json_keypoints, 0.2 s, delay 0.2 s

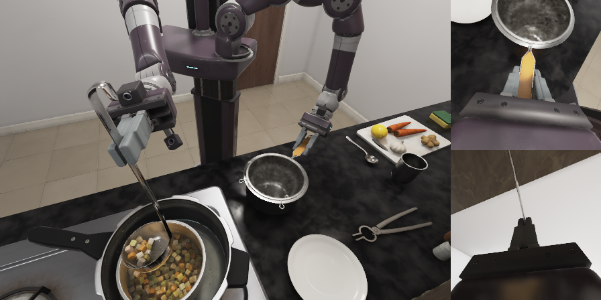R 670 309 472, 87 48 13, -50 84 21, 3. L 172 499 111, 67 -19 -72, -29 -96 -2, 28. Camera 800 505 672, -65 -30 -70, -43 90 0
{"right": {"points": [566.4, 250.8, 456.2, 676.1, 298.9, 469.7, 664.5, 318.4, 474.6]}, "left": {"points": [91.8, 522.2, 197.3, 165.2, 476.6, 110.7, 179.0, 522.2, 111.5]}}

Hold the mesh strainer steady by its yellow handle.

{"right": {"points": [558.9, 267.1, 462.6, 665.7, 321.9, 471.7, 655.1, 338.6, 474.3]}, "left": {"points": [91.8, 522.0, 197.3, 166.7, 481.1, 110.8, 177.7, 517.5, 111.4]}}
